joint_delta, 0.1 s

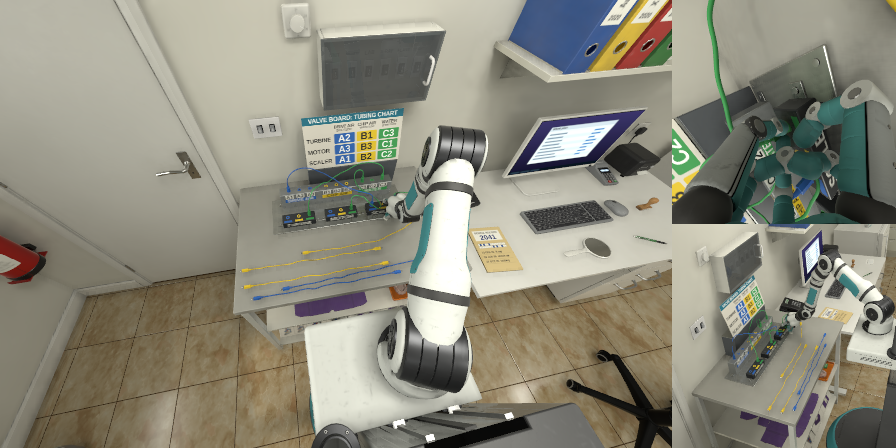R joints 24 55 106 -18 -32 -104, 684 -228 893, 75 -15 -65, -4 96 -27, 15, tips 0 -5 145, 26 -8 108, 16 21 108, -9 11 146, 20 7 93. Torso joints 795. Base. Camera 14 171 1732, 58 -12 -81, -20 -98 0

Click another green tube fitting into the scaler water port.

R515505491422503532496t500518486i500500500m500500500r509489493l500500501 B500500500
